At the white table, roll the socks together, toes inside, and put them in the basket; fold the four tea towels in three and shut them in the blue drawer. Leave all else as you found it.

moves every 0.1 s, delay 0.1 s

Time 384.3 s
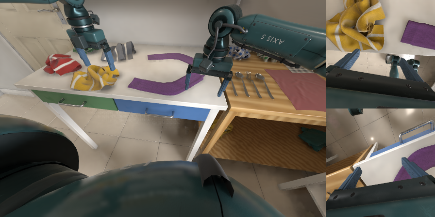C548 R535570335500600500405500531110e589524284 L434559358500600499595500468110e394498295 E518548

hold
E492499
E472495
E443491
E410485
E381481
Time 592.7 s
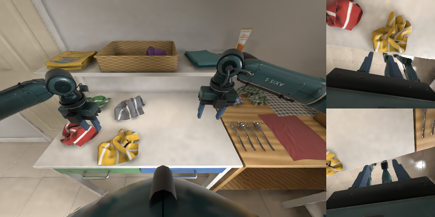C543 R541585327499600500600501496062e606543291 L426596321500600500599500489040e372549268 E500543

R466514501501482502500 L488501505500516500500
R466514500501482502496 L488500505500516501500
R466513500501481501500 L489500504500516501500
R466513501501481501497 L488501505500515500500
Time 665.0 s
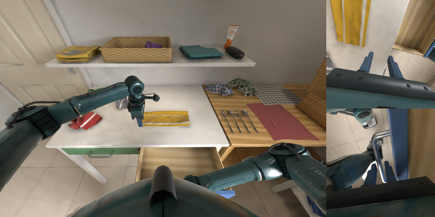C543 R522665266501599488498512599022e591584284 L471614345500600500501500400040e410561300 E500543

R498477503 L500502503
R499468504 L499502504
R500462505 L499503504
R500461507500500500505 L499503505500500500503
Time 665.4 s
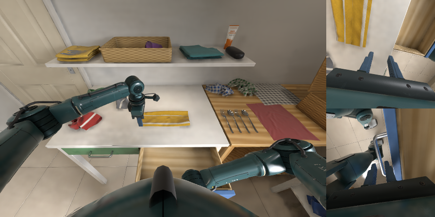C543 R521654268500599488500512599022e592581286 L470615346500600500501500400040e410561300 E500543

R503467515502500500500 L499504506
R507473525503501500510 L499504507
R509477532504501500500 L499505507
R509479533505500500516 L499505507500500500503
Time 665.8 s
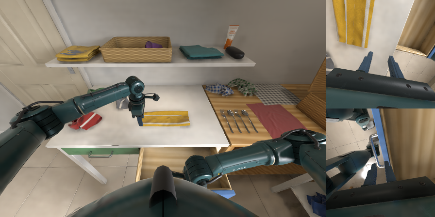C543 R523641275500600491500509600022e596573289 L470617348500600500501500400043e411562301 E500543

R509479534505500500500 L499505507
R509479534504501500512 L498505507
R509483536503501500500e508479503 L498506507
R508488537503500500500 L499506507500500500503
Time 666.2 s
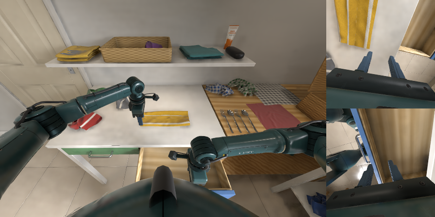C543 R527632290499600497501503600042e601565290 L469619351500600500501500400046e413562301 E500543

R507494539 L499506508
R507498540501500500505 L500506508
R507499540500500500500 L499506507
R507499541 L499506507501500500503
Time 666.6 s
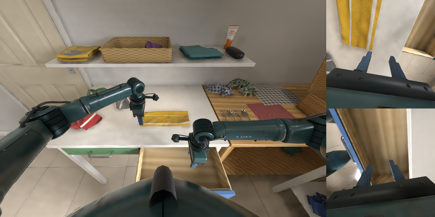C543 R530630306499600499501501600047e602559291 L469622355500600499501499400049e415563302 E500543

R506499540 L499506507
R507499541501500500505 L500506507
R507499540 L500506507
R507500540500500500500 L499506507500500500503
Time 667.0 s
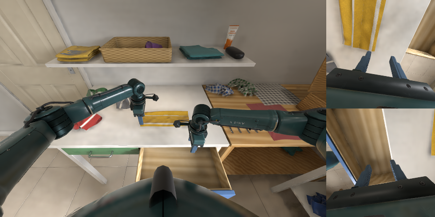C543 R532629323499600499501501600052e600558293 L469624357500600500501500400052e417563302 E500543

R506500541 L499506507
R506499541500500500503 L499506507
R506502541 L499508508
R505506540 L499509508
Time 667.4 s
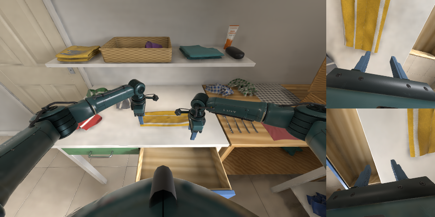C543 R535629340499600499501501600055e595557297 L468627360500600500501500400055e420564303 E500543

R504509539501500500500 L500511508
R504510539 L499512509
R504510538 L499512508
R503509535 L499510507
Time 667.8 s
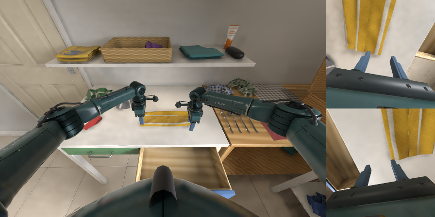C543 R537633357499600499501501600055e586559301 L468632364500600500501500400055e424565303 E500543

R502507526 L499507506
R501504517 L500505504
R501502508
hold
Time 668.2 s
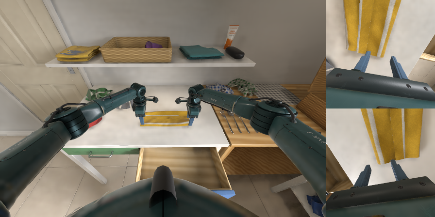C543 R537635367499600499501501600055e575560305 L468635366500600500501500400055e427566304 E500543

hold
hold
R499502500 L500502501
R498504500500500500497 L500505501500500500497
R496508499 L500509500
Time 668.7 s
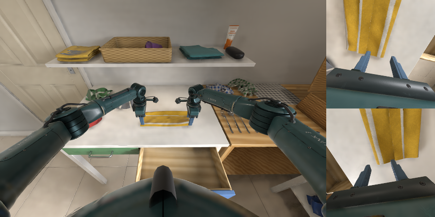C543 R537636367499600499501501600055e574560305 L468635366500600500501500400055e427566304 E500543

R495510499501499499500 L500512500500500500495
R494512499501499499497 L501514500
R494512499500499500496 L501514500
R496509499500499500500 L500511500500499500500
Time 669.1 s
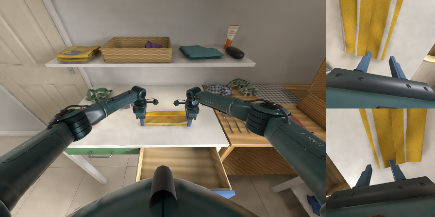C543 R535639367500600500500500600049e572562305 L468640366500600500501500400049e430568303 E500543

R497505500 L500507500
R499502500 L500503500
hold
hold
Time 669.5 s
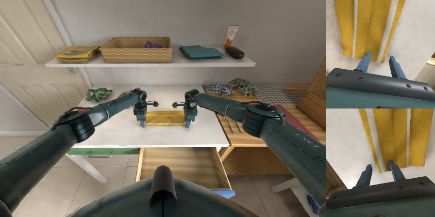C543 R534642366500600500499500600048e570564305 L468643366500600500502500400049e431569303 E500543

R500501500 L500501500
R500502500
R500503500 L500502500
L500502500
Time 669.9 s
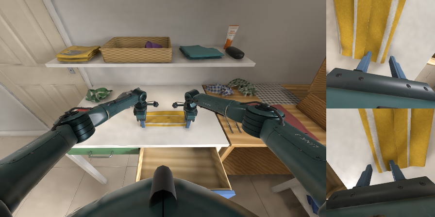C543 R534643366500600500499500600048e570564305 L468643366500600500502500400049e431569303 E500543

R500502500 L500503500
R500503500 L500503500
hold
hold
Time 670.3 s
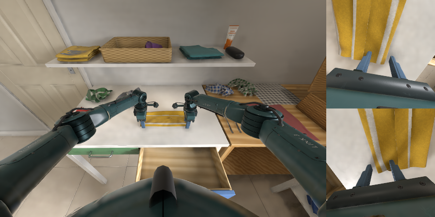C543 R534644367500600500499500600048e570564305 L468644366500600500501500400049e432570303 E500543

hold
R500501500500500500495 L500500500500500501494
L500501501
R500502501500500500491 L500502502500500500489
R501502502 L500502503
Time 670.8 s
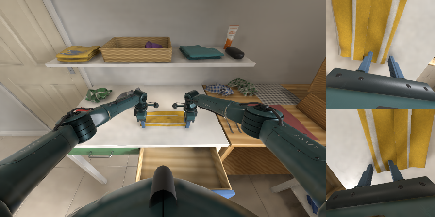C543 R534644367500600501499499600039e570564305 L468645366499600500501500400039e432570303 E500543

R500502502499500500493 L501502502500500500496
R500502503 L500502503
R500502502500500500496 L500502503500500500493
R500503502500500500500
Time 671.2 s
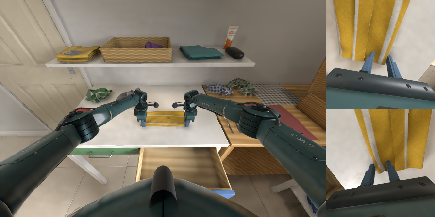C543 R534644368500600500499500600029e568564305 L468645368499600500501500400030e434570304 E500543

R500503502500500500494 L500502502500500500495
R500502502 L500503503
R500503502499500500495 L500502503500500500495
R500503503 L500502503
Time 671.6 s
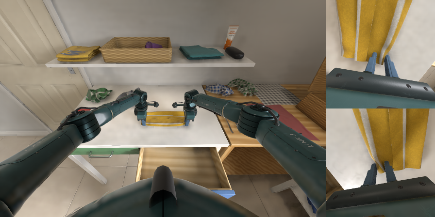C543 R534644369500600501499499600019e567565305 L468645369500600500501500400019e436569304 E500543

R500503503499500500495 L499503503500500500494
R500502502500500500500 L499503503
R500502502500500500495 L499502503500500500495
R500503503 L500502503
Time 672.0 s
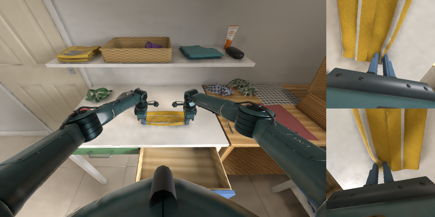C543 R534644370500600500499500600010e565565306 L468645369500600500501500400010e437569304 E500543

R500503503500500500497 L500503503500500500497
R501502503 L500503504
R501502503 L499502504
R501503503 L499502503
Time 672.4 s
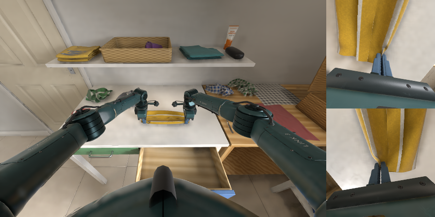C543 R534644371500600500499500600005e563565306 L468645371500600500501500400003e440568305 E500543

R501503503 L499502503
hold
hold
hold
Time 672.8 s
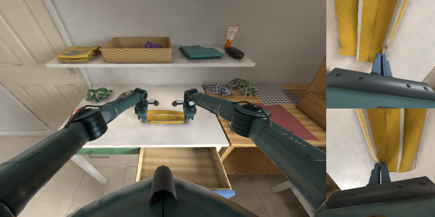C543 R534644371500600500499500600005e562565306 L468645371500600500501500400003e441568305 E500543

R501499502 L499499502
R501495503 L499494503
R500487505 L499486504
R500479506 L500478504
R500474505 L500474503
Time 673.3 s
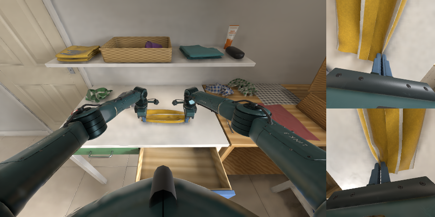C543 R534641372500600500499500600004e562563306 L468642372500600500501500400003e441567305 E500543

R501473502499500500500 L501472501
R502473498 L502473498499500500500
R503473495 L503472496
R503473494 L503473494
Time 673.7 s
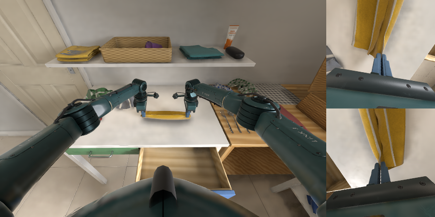C543 R534630373500600500499500600004e566558307 L469631372500600500501500400003e436563306 E500543

R503474494 L504474493
R504477491 L505477490
R506481487 L506481487
R508487482 L508488482
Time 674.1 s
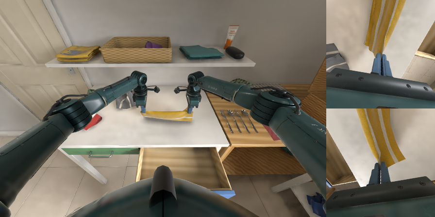C543 R536619370500600500499500600004e574552307 L470620370500600500501500400003e430560306 E500543

R509492477 L509493477e484501497
R510495474 L510496474e484502496
R510495474 L510495474
R510495475 L511495474
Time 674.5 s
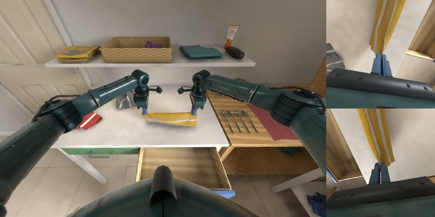C543 R540615361500600500499500600004e586550303 L474616361500600500501500400003e423560305 E500543

R510495475 L511495475
R510495475 L510496476
R510496477 L509496477
R507497483 L507497483
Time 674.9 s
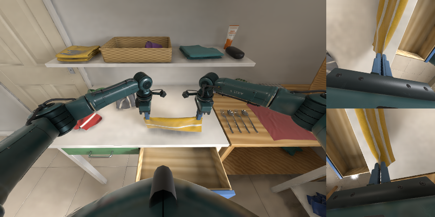C543 R544613351500600500499500600004e597549298 L478614350500600500501500400003e419562303 E500543

R504498489 L505498489
R502499495
hold
hold
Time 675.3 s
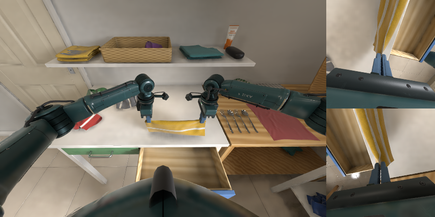C543 R546612345500600500499500600004e601549295 L480613345500600500501500400003e418563303 E500543

L500500500
hold
hold
hold
